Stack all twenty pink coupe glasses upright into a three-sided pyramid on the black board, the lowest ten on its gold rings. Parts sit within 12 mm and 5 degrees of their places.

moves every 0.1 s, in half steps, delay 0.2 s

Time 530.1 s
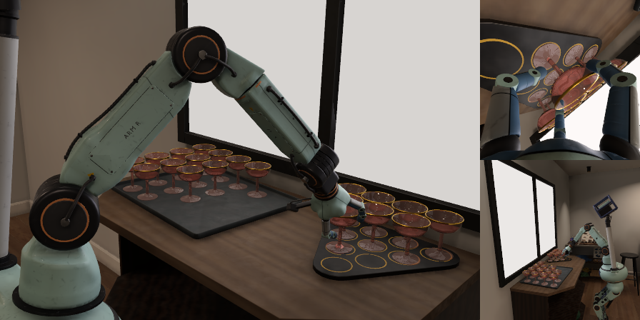C516 R566624531536576554541435564079t500468647i547527647m452527648e480519482

hold
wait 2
Ri506504500m494504500
hold
Ri506503499m494504499
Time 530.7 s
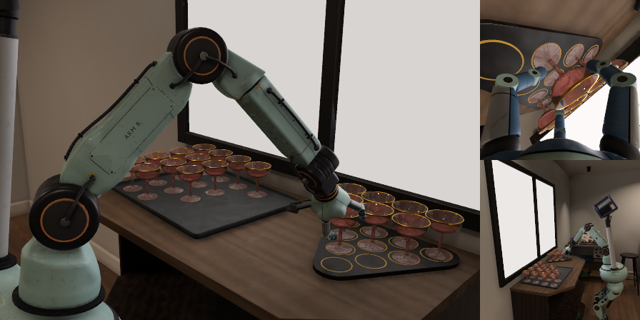C516 R566624531536576555541435564082t500468647i549528648m450529648e480519482

Ri506503499m494503499
Ri505503499m495503499
hold
Ri503502500
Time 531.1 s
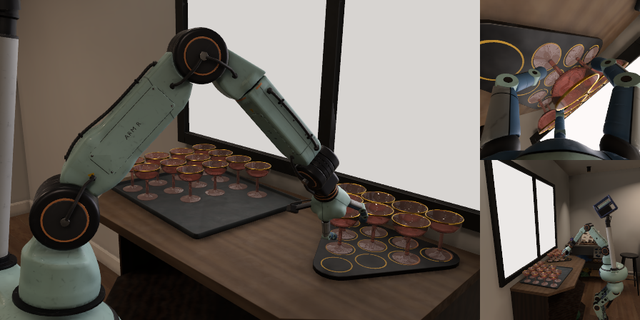C516 R566625531536576554541435564091t500468647i555531647m444532647e480519482

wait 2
R493494489
R484486477
R477466466
R472448467
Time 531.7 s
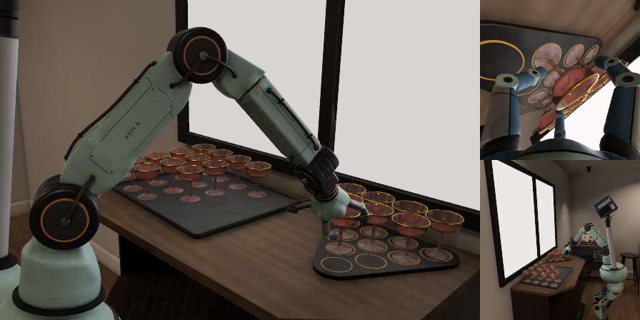C516 R565623529536576554541435564095t500468647i558533647m442533647e479517481

R468444488500498500500
R461448518502494499500
R456460552504492499500
R453468576505490497500
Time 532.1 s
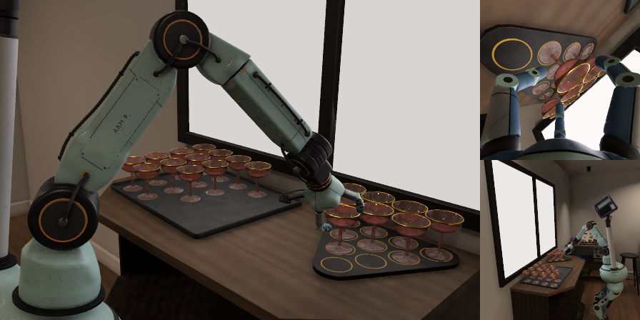C516 R559613525536575555540434564095t500468647i558533647m442533647e469510477

R453476588505486497500
R457484589504486499500
R462490593502486499500
R465494596502486501500
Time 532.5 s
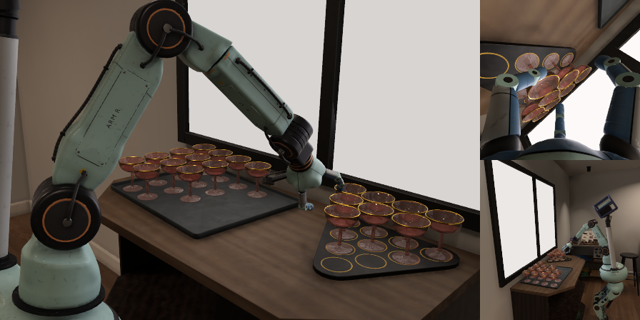C516 R548606542532573561533431565095t500468647i558533647m442533647e463508481

R467496599502486501500
R467500597502486501500
R465500596502486501500
R465500598502486499500
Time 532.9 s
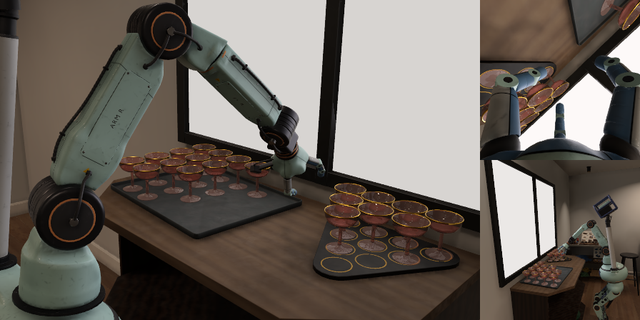C516 R540605563526572564526431567095t500468647i558533647m442533647e463510488

R463500597502486499500
R463500596502486501500
R463502596502486501500
R463504596502486499500
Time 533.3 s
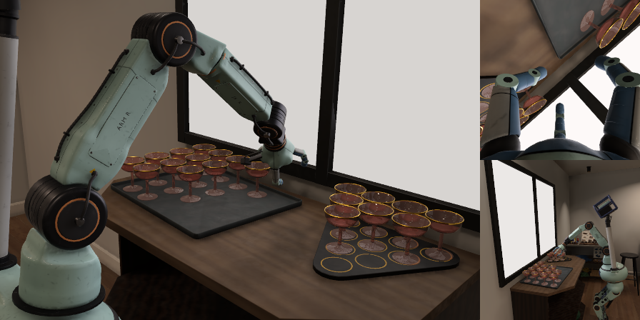C516 R532605585519572567519430569095t500468647i558533647m442533647e464514497

R465504596502486499500
R465506596504486501500
R468514593504488501500
R473520584502490499500
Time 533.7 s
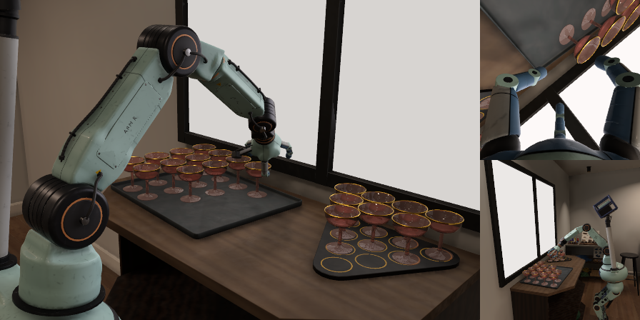C516 R523606609511571570511429570095t500468647i558533647m442533647e465522507

R484520560
R494520536502496501500
R499512516502498501500
R502504507
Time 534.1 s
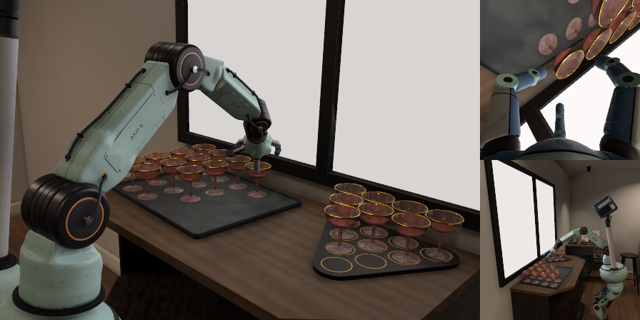C516 R519610622508570571507429570095t500468647i558533647m442533647e467530516

R500502500
hold
hold
hold
